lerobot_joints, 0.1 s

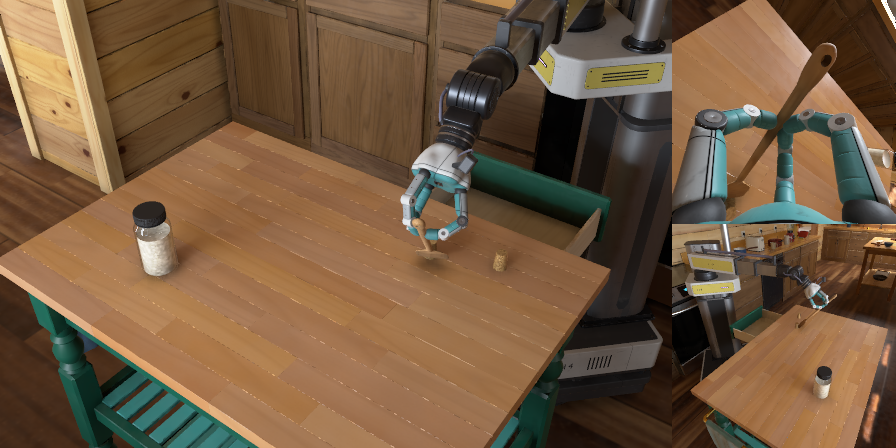R joints -53 107 107 -3 -41 85, 559 669 1066, 48 59 -65, 83 -54 12, 4, tips 0 -17 131, 5 4 132, -5 5 132. Torso joints 747. Camera 799 1568 1791, -10 -79 -60, -99 14 -2
{"j1.pos": -53.3, "j2.pos": 107.2, "j3.pos": 107.2, "j4.pos": -2.9, "j5.pos": -40.9, "j6.pos": 84.6, "grip.pos": 3, "thumb_x.pos": 0.0, "thumb_y.pos": -16.8, "thumb_z.pos": 131.4, "index_x.pos": 5.5, "index_y.pos": 4.5, "index_z.pos": 131.7, "middle_x.pos": -5.1, "middle_y.pos": 4.6, "middle_z.pos": 131.6, "t1.pos": 747.4}

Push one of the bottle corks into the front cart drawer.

{"j1.pos": -52.3, "j2.pos": 89.2, "j3.pos": 89.2, "j4.pos": -1.9, "j5.pos": -40.9, "j6.pos": 83.2, "grip.pos": 8, "thumb_x.pos": 0.0, "thumb_y.pos": 1.8, "thumb_z.pos": 117.9, "index_x.pos": -16.3, "index_y.pos": -9.0, "index_z.pos": 107.7, "middle_x.pos": 16.4, "middle_y.pos": -9.1, "middle_z.pos": 107.6, "t1.pos": 747.4}
